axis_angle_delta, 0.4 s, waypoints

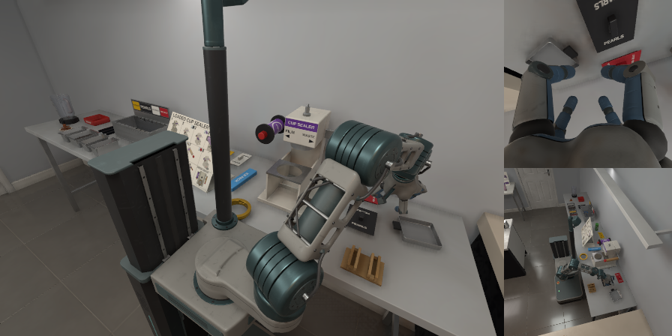R 422 523 160, 10 55 -83, -39 79 47, 67, tips 0 -43 158, 43 0 157, 0 43 157, -43 0 157. Base. Camera 309 -280 647, -44 74 -52, 85 52 2

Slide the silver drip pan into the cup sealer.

position: -0.2 0.0 0.1; rotation: 0.06 -0.87 0.49 0.1; thumb: 0.0 0.0 -0.1; index: 0.0 0.0 0.0; middle: 0.0 0.0 0.0; ring: 0.0 0.0 0.0
base: 1.8 0.0 0.2
